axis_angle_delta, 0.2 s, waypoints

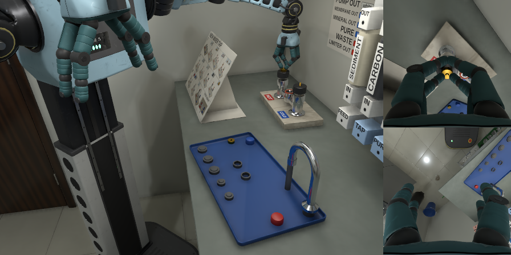R 365 -190 444, 0 0 -100, 0 100 0, 112, tips 19 -66 131, 19 66 131, -19 66 131, -19 -66 131. L 288 716 166, 0 -1 -100, 100 -9 0, 0, tips 19 6 129, 19 -5 129, -19 -12 130, -19 12 130. Base. Camera 717 -435 586, -56 66 -51, 79 61 -7

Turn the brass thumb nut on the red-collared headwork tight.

right position: 0.1 0.2 0.0; rotation: -0.85 0.53 0.01 0.1
left position: 0.1 0.0 -0.9; rotation: 0.43 0.09 -0.90 1.7; thumb: 0.0 -0.4 -0.2; index: 0.0 0.8 -0.4; middle: 0.0 1.4 -0.6; ring: 0.0 -1.4 -0.6
